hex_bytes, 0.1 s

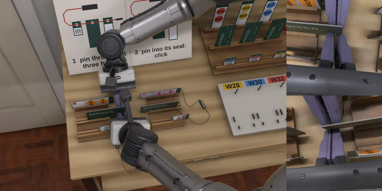R -50 855 414, 12 70 -70, -98 0 -18, 1. L -42 856 368, -26 69 67, 96 22 15, 7. Base. Camera 884, 1 89 46, 100 -2 0

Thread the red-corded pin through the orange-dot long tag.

7F48067F4800800800FFF7F77FB7F9800800800E88800800800
